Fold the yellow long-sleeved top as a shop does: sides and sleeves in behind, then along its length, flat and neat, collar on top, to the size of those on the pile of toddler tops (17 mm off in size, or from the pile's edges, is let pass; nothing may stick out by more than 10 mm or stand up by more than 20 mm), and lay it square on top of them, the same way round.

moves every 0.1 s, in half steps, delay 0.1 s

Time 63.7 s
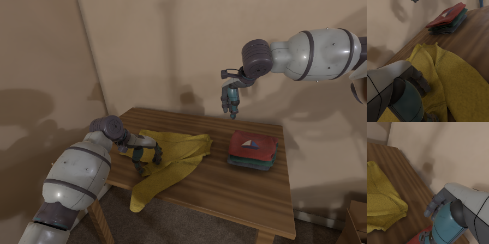C528 R542585425500600500484500599036t521530653i530587655m506586654e661531379 L456633405501600501426501433056t521480653i530404655m506404654e412616286

hold
Lm500498501
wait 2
L500510500t500496500i500503500m500503500
L502510501t500495500i500505500m500505500
L504510502t500495500i500505500
L501510503t500495500i500505500m500505500
L501510503i500505500m500504500
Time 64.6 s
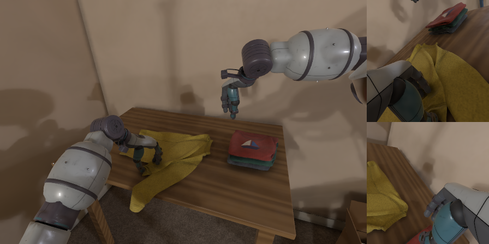C528 R542585425500600500484500599036t521530653i530587655m506586654e661531379 L457634405501600501426501433047t521476653i530408655m506409654e412616287

L502510501t500496500i500505500m500504500
L502510501t500496500i500505500m500504501
L502510501t500495500i500505500m500504501
L501512503t500495500i500506500m500504500
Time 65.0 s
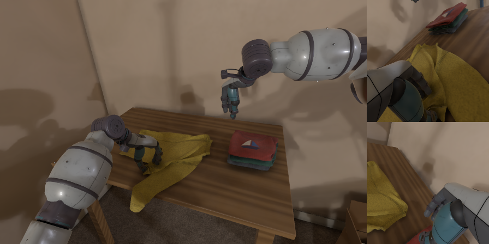C528 R542585425500600500484500599036t521530653i530587655m506586654e661531379 L458633406501600501426501433038t521471653i530413655m506413654e412616287

L501512503t500495500i500506500m500505500
L502510501t500495500i500506500m500505500
L502510501t500495500i500506500
L501510503t500495500i500506500m500505500
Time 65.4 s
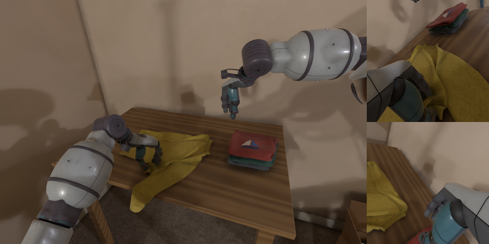C528 R542585425500600500484500599036t521530653i530587655m506586654e661531379 L458633406501600501426501433027t521466653i530419655m506418654e413616288

L501510503t500495500i500507500
Lt500495499i500507499m500504500
L500512500t500495499i500507499m500504500
L501510503t500495500i500507499m500504500
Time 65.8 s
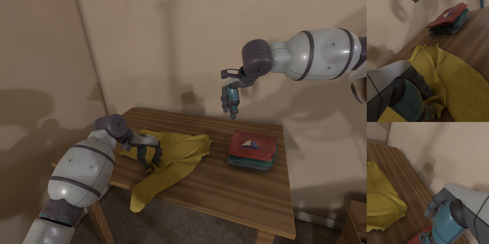C528 R542585425500600500484500599036t521530653i530587655m506586654e661531379 L459633407501600501426501433015t521460653i530425655m506423654e413616289

L501510503m500504500
L501510503t500497500i500505500m500504500
Lt500495500i500505500m500504501
L500510500t500495500i500505500m500504501
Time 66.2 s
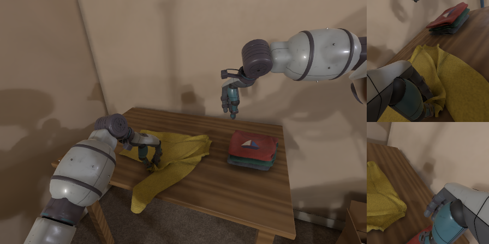C528 R542585425500600500484500599036t521530653i530587655m506586654e661531379 L460633408501600500426501433007t521457653i530430655m506428654e414616290

Lt500495500i500501500m500504501
L498510499t500493500m500505500
Lt500492499m500503499
Lt501492498i500506499m500503499
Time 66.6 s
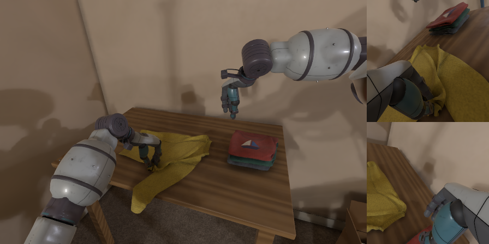C528 R542585425500600500484500599036t521530653i530587655m506586654e661531379 L460633408501600501426501433003t521454655i530431655m506431655e414616290

L498510499497500501500t502482494i500514496m500507498
Lt503473489i499520493m501510496
Lt503471488i499520491m501510495
Lt503470488i498520492m501509496
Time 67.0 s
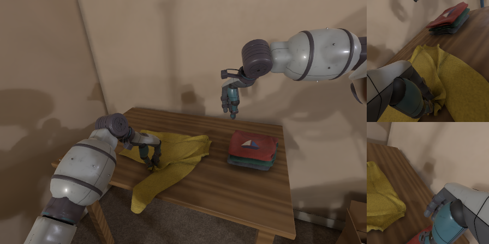C528 R542585425500600500484500599036t521530653i530587655m506586654e661531379 L460633408501600500426500433000t521453654i531434655m506434654e414616290

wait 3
L497510501
hold
L499502502500500500500
L499498502500498500500
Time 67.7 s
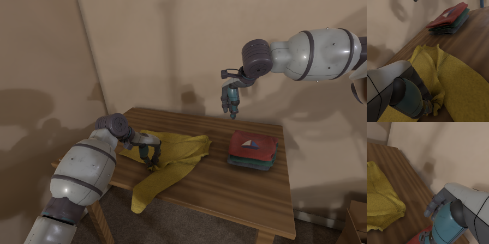C528 R542585425500600500484500599036t521530653i530587655m506586654e661531379 L460633407501600500426500433000t519453654i526433655m506434654e414616290

L498494504499496502500i503520492
L499482506499492502500
L502466510499488502500
L501458514499486502500
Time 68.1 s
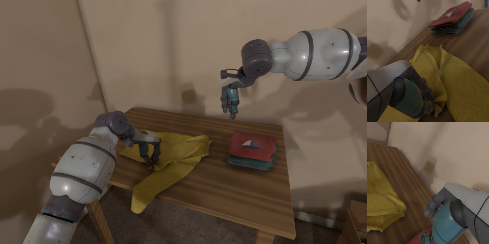C528 R542585425500600500484500599036t521530653i530587655m506586654e661531379 L460629409500600499430499429000t520452654i534436655m506434655e413615291

L500460516500482500500
L501468519502480501500m500510495
L500472521502478501500
L500476521500478500500
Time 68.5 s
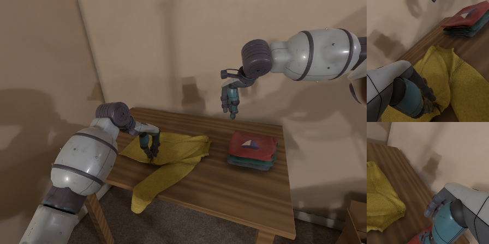C528 R542585425500600500484500599036t521530653i530587655m506586654e661531379 L460622413499600499441499419000t520452654i534437655m505434655e414612295

L499482520500476500500
L500490518500480500500
L500496513502486501500
L498500508502492501500
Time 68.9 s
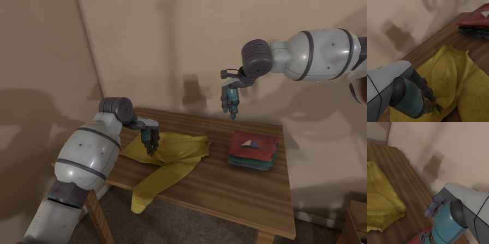C528 R542585425500600500484500599036t521530653i530587655m506586654e661531379 L460619417500600499453499412000t519452654i534437655m505434655e415611297

L499500502
hold
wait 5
L499500502500498500500
L500498504500496500500
